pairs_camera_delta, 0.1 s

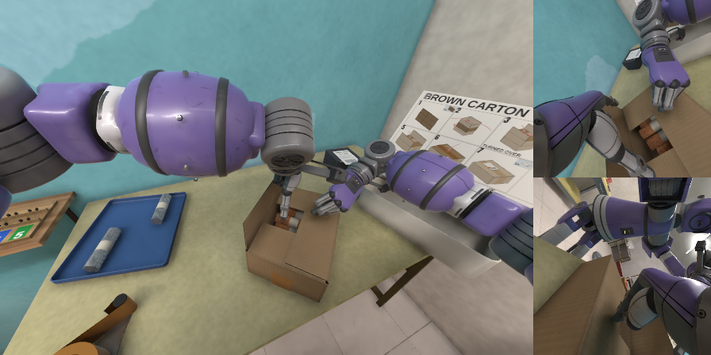R 131 98 473, -66 55 51, -40 31 -86, 0, tips 8 46 120, 19 33 118, 6 44 66, -10 42 58. L 42 40 428, -16 76 63, -32 56 -76, 80, tips 31 17 120, 22 -123 116, 6 -34 78, -9 -31 73. Base. Camera 481, 0 -80 -60

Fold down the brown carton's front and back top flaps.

R: position x=-2 y=+8 z=+3 rotation rx=-0.7 ry=-0.1 rz=-0.2 thumb thumb_x=+4 thumb_y=-3 thumb_z=+1 index index_x=+1 index_y=+16 index_z=+8 middle middle_x=+0 middle_y=+0 middle_z=+2 ring ring_x=+0 ring_y=+0 ring_z=+2 | L: position x=+0 y=+0 z=+1 rotation rx=-0.1 ry=-0.1 rz=-0.1 grip=-1 thumb thumb_x=-1 thumb_y=+0 thumb_z=+0 index index_x=+0 index_y=+0 index_z=+0 middle middle_x=+0 middle_y=+0 middle_z=+0 ring ring_x=+0 ring_y=+0 ring_z=+0 | base forward=+0 left=+0 turn_left=+0.0
